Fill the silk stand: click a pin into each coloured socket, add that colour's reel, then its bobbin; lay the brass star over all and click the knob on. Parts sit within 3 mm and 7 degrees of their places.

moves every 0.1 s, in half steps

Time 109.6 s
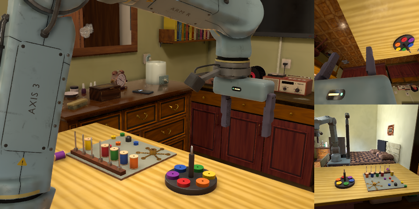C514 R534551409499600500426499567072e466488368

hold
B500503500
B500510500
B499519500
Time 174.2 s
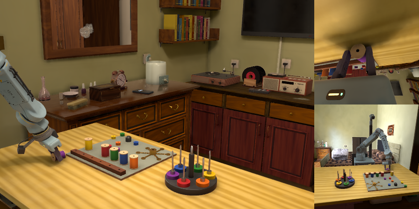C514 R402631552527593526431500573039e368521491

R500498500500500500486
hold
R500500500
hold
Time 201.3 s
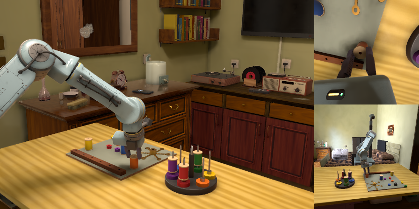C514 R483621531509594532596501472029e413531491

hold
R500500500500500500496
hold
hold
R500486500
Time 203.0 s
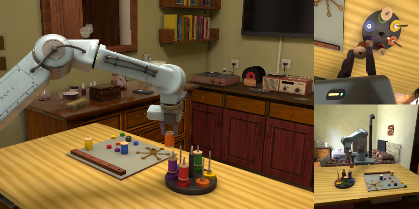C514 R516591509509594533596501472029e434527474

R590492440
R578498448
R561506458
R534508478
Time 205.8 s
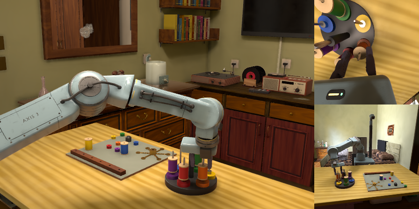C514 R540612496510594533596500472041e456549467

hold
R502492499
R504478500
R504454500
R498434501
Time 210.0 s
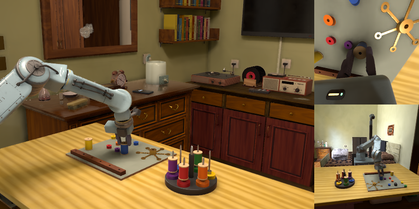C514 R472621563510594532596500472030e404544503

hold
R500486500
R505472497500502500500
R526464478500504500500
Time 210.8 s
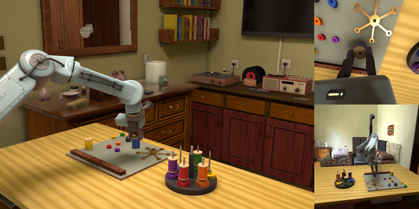C514 R484611553512594532594500465030e411538497

R580456432500512500500
R581456429500514500500
R579458430500514500500
R580458432500514500500e550502470
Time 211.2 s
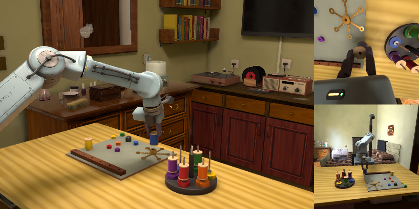C514 R503600536515594530589500455030e422536490

R580458432500512500500
R568464440500512500500
R555470453500510500500
R532482472
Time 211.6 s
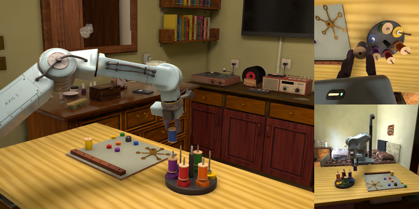C514 R518592523517594529585500447030e432537484

R516494488499502498500
hold
hold
hold
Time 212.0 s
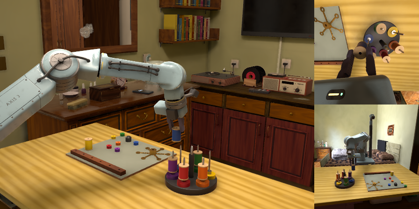C514 R520591522518594528584500446030e433537483

R513506491
R525514484
R522522486
R507526496
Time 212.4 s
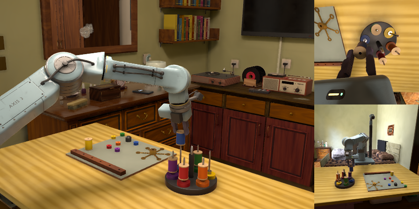C514 R524594519518594528584500446030e437539482

R499542503
R499562503
R500572500
R500566500
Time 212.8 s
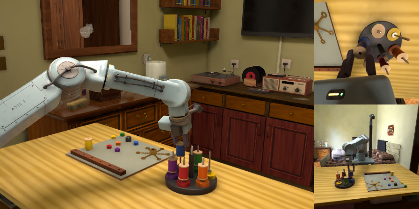C514 R524606520518594528584500446030e437543484

R500546500
R500522500
R500504500
R500502500
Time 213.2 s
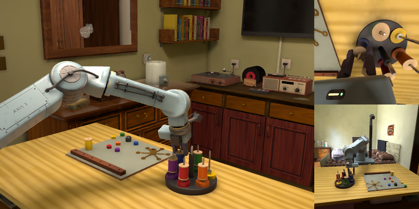C514 R524612520519594528584500446030e438545485

hold
hold
R500502500500500500511
hold
hold
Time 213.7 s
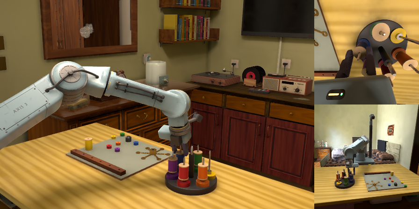C514 R524612520519594528584500446037e438545485

hold
hold
hold
R502490499
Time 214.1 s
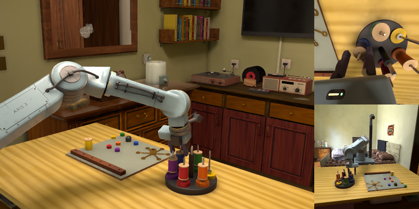C514 R524612520518594528584500446041e438546485

R503478498
R496456500
R483442511501498502506
R453446527500494500500
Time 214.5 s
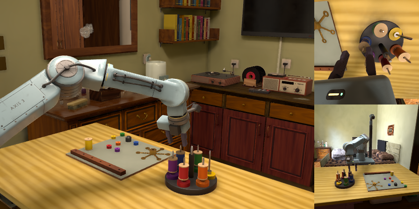C514 R521602521518594529585500447047e436541484

R427464545500490500500
R410486556500488500500e428466529
R409506554500488500500e430476531
R409516554500488500500
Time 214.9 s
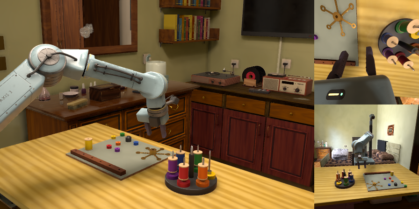C514 R502601532515594530589500455047e422534489

R407516555500488500500
R408518557500488500500
R410518556500488500500
R409518554500486500500
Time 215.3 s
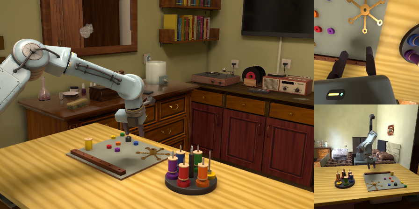C514 R482605544513594532593500464047e408531493

R407518555501486502500
R409518554501488502500
R410518555500488500500
R407518555500488500500
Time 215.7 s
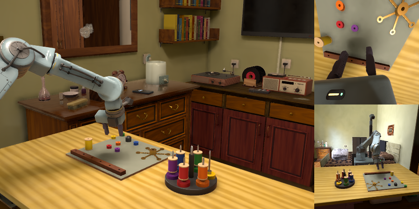C514 R462609556509594533596500473047e396530496

R407518555500486500500
R409518554500486500500
R410518555500488500500
R423516547500490500500
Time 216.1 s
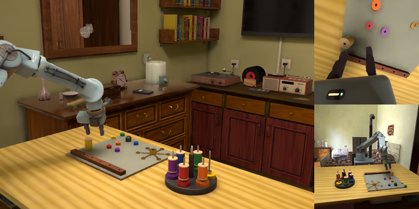C514 R442612567506594534598500482047e385532500

R443512534500492500500
R467506519
R484502508501498502500
R497500502
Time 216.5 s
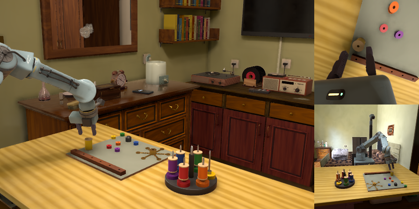C514 R436614571505594534599500485047e381534501

hold
hold
hold
R497512509499498498496
R494526516497498499493e494528516
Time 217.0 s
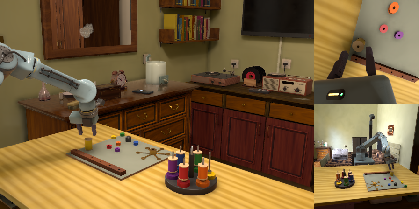C514 R436614571505594534599500485046e381534501

R493534512
R495530503
R496518500
R496508500
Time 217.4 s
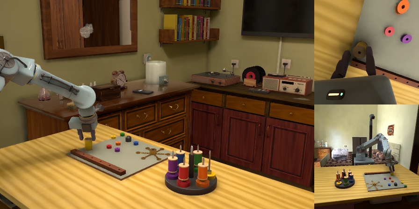C514 R434621573505594533599500486040e380539504

R497502499
hold
R500500500500500500487
R500500500
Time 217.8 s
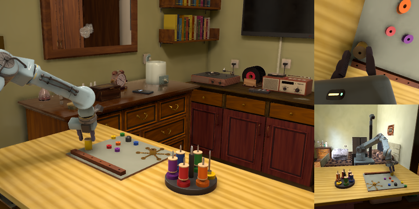C514 R434621573505594533599500486039e380539504

hold
hold
R500500500500500500493
hold
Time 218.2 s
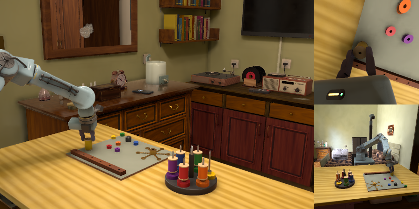C514 R434621573505594533599500486030e380539504

hold
hold
R500488500
R503474498
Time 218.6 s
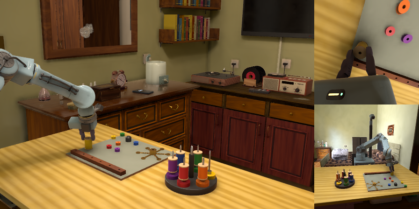C514 R434619573505594533599500486030e380538504

R522464486502506499500
R547464473500510500500
R568466459500514500500
R580468451500518500500
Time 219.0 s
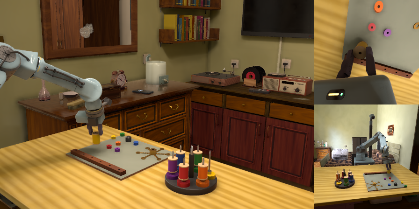C514 R445612567508594533597500478030e383534501

R587472447500520500500
R591476446500520500500
R589478446500520500500
R587476447499520498500
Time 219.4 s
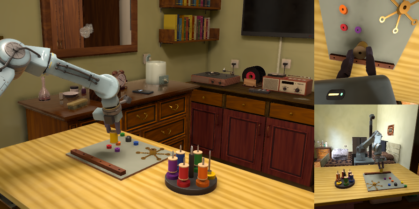C514 R465606555513594531593500463030e393531498

R589476446499520498500
R589476446500520500500
R589476446500520500500
R589476446500520500500
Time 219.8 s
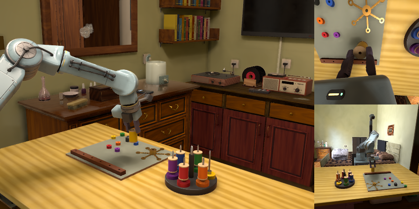C514 R481601545517594529587500451030e403531495

R589476446500520500500
R590476444500520500500
R589476446500520500500
R589478446500520500500
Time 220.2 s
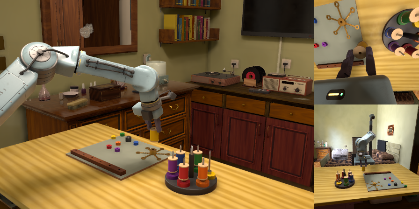C514 R503596531521594526578500437030e416533491

R589476446499520498500
R587478447500520500500
R587476447502520499500
R589478446502520499500
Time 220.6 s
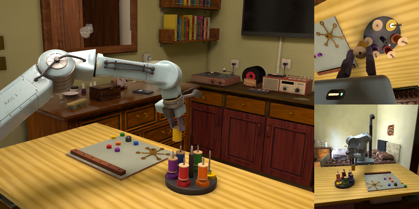C514 R520591521524594523569500427030e430537486

R589482446500520500500
R587490447500520500500
R570504457500516500500
R547518470500510500500
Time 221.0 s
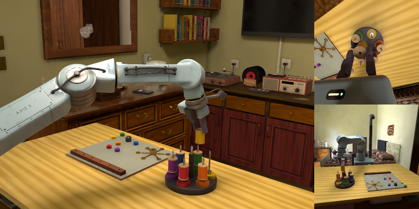C514 R539590509527594519557500418030e446546477

R526518485
R510510494501502497500
R500504500
R498500501500500500500
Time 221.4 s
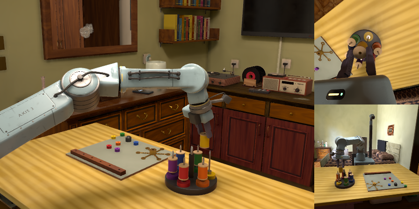C514 R542592508529594518555500417030e449549476

hold
R500500500
R503502501
R516506492
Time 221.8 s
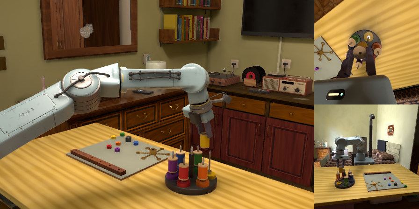C514 R542592508528594518556500417030e450549475

R530512483501500502500
R525518487
R511526495
R499542503
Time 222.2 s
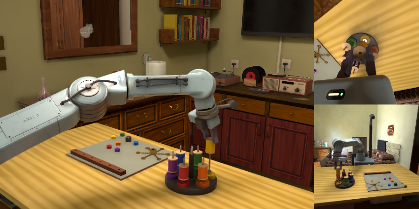C514 R546596506528594519555500417030e455554472

R498562501
R500570500e493526523
R500566500
R501546502
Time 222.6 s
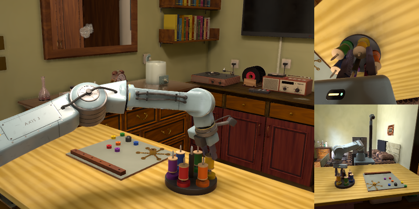C514 R546611506527594519555500417030e453559476

R501522502
hold
R500502500
hold
hold
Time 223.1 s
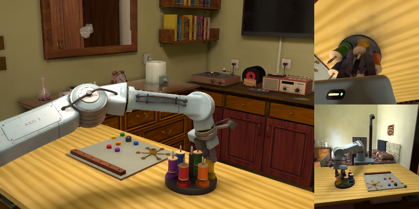C514 R546612506528594519555500417030e453560476

R500502500500500500511
hold
hold
hold
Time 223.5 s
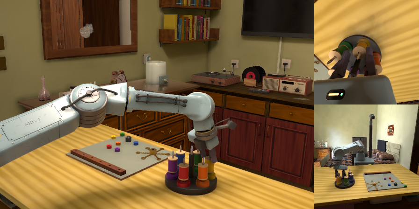C514 R546612506528594519555500417041e453560476

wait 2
R501492497
R502478496
R502454496
R498436501
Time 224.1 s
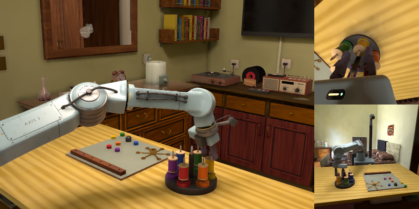C514 R547608505528594519555500417041e454558475

R481422515500496500500
R462428529500492500496
R438458547500486500500
R423496559500482500500
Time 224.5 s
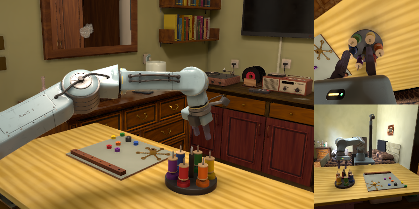C514 R539594511527594521560500420041e447549478

R417520563498480501500
R417530560498480501500
R417534560500480500500
R420534561500480500500
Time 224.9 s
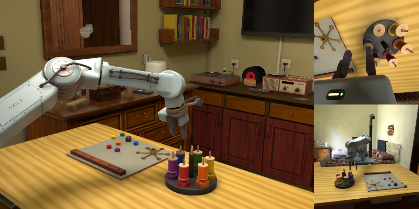C514 R521600525523594524572500430037e432542488

R417534560500480500500e440492536
R417534560500480500500
R418534562500480500500
R418534562500480500500
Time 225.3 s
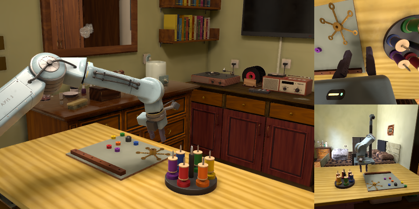C514 R503607538520594528582500442037e419541494

R417534560500480500500
R416534561501480502500
R420534561500480500500
R420536561500480500500
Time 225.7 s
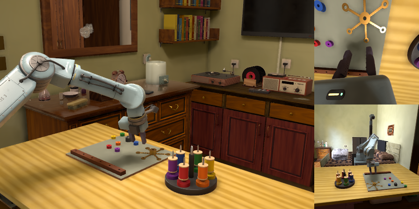C514 R487614549516594530589500454037e409541499

R416534561500480500500
R419532559500480500500
R433528550500484500500
R448522538500488500500
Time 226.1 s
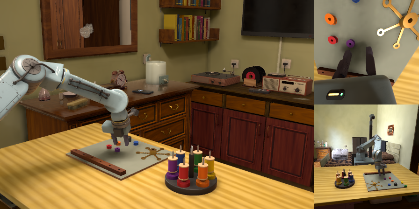C514 R468622563511594532595500468037e400544503

R469514522500492500500
R486506511
hold
hold
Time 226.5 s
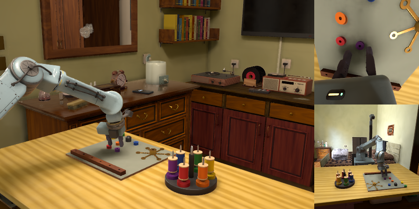C514 R463623566510594532596499472037e398545504

hold
R498518508501500502493
R496534517
R497530514
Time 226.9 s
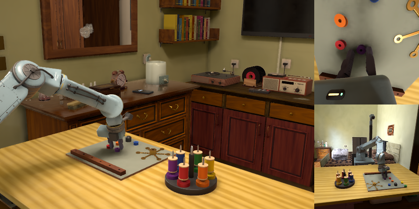C514 R463628569509594533596500472030e399548505

R496514505
hold
hold
hold
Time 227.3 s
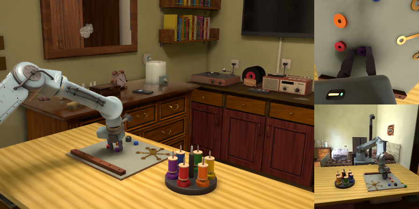C514 R463629569509594533596500472030e399549506

R500500500500500500487
hold
hold
hold
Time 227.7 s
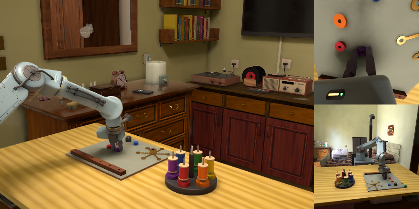C514 R463629569509594533596500472020e399549506

hold
hold
R500486500500500500496
R502472496
R518468476
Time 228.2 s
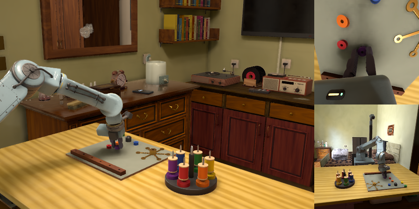C514 R463625568509594533596500472020e399547505

R536472453e516472485
R553472435
R561466425
R565464420498500501500
